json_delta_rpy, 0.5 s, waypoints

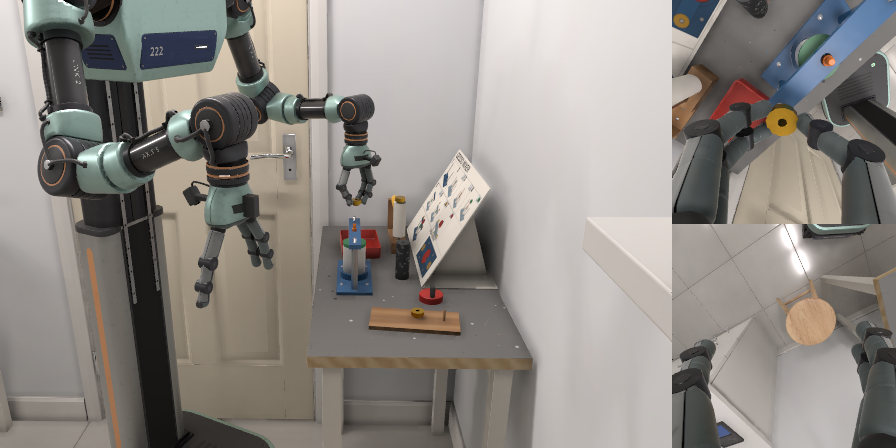R 493 -347 292, 0 0 -100, 0 100 0, 126, tips 0 -75 146, 12 74 147, -12 74 147. L 360 358 198, 0 1 -100, -40 -91 0, 21, tips 0 19 145, 12 -19 147, -12 -18 146. Base. Camera 1002 -1008 672, -43 84 -34, 89 46 0

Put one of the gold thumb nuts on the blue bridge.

{"right": {"position": {"x": -0.4, "y": 0.6, "z": 0.6}, "rotation": {"roll": 0.0, "pitch": -0.1, "yaw": 0.0}}, "left": {"position": {"x": -17.1, "y": 11.5, "z": -6.0}, "rotation": {"roll": -0.2, "pitch": 0.0, "yaw": 0.0}, "grip": 0.05, "thumb": {"thumb_x": 0.0, "thumb_y": -8.3, "thumb_z": -2.3}, "index": {"index_x": 0.0, "index_y": 8.3, "index_z": -2.4}, "middle": {"middle_x": 0.0, "middle_y": 5.4, "middle_z": -1.5}}}
